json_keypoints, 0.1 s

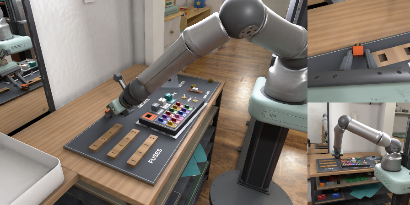R 332 -581 29, -12 -70 -71, -98 18 0, 33. Base. Camera 948 -71 521, -77 -41 -49, -47 88 0
{"arm": {"points": [347.3, -496.9, 113.8, 358.3, -585.2, 29.1, 306.6, -575.9, 29.0]}, "base": [0.0, 0.0, 0.000]}

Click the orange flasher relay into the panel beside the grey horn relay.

{"arm": {"points": [347.5, -496.7, 114.0, 342.6, -582.1, 29.3, 322.9, -578.6, 29.3]}, "base": [-0.1, 0.0, 0.000]}
